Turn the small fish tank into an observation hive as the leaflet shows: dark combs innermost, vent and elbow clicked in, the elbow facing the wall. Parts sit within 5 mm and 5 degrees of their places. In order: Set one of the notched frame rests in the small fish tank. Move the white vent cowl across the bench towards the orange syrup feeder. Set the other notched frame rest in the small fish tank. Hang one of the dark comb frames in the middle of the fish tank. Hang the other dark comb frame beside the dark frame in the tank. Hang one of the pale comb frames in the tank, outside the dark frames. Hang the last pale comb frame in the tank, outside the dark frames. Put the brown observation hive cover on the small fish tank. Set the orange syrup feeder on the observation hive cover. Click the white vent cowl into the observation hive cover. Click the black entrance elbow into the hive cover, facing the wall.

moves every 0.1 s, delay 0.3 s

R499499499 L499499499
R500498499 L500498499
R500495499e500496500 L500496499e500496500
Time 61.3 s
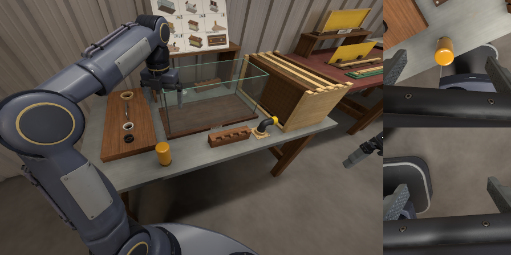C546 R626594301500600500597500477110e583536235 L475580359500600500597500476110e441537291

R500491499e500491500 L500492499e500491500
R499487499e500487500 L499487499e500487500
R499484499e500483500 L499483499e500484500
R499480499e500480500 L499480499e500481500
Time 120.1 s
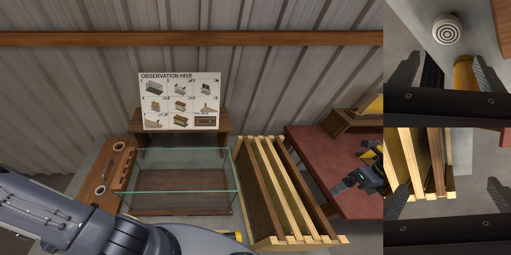C545 R632624296500600500600500501110e587537239 L379695274528595485549499587074e391564281

L501451499
L501451499
L500450499
L499450499499500500500
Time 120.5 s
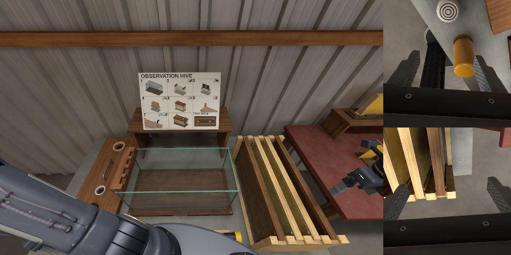C545 R632624296500600500600500501110e587537239 L379674274527595485549499587074e405550277

L500451499
L500455500
L500462500
L499473499
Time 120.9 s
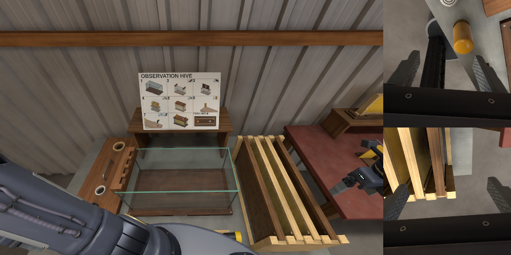C545 R632624296500600500600500501110e587537239 L379652274527595485549500587074e418540272

L499486499
hold
hold
hold
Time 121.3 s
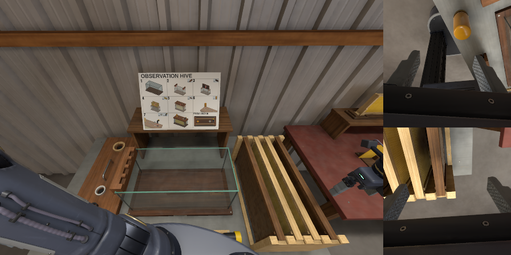C545 R632624296500600500600500501110e586537239 L379638274527595485549500587074e425537270

hold
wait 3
B497502505
B489507518
B477513536
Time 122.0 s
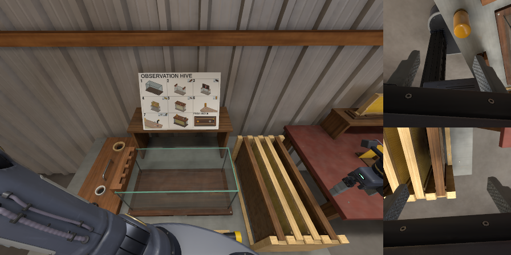C545 R632624296500600500600500501110e587537239 L379638274528595485549500587074e425537270

B467517551
B463520558
B463520557
B469517549
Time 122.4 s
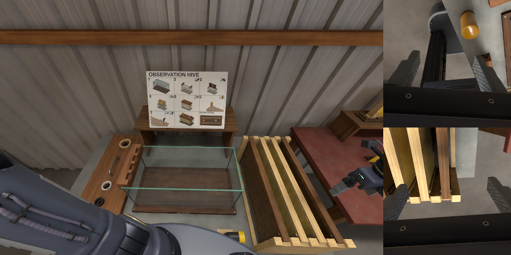C546 R631624296500600500600500501110e584537238 L378638273527595484549500587074e422537265

B478512536
B490506517
hold
hold
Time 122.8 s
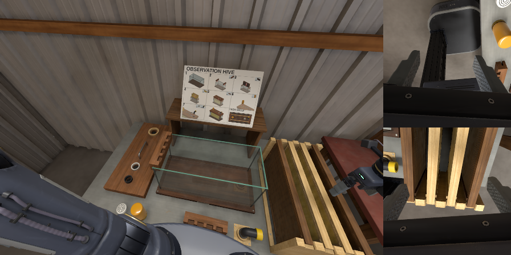C545 R632624297500600500600500501110e587537240 L379638274528595485549499587074e425537269

hold
hold
hold
hold
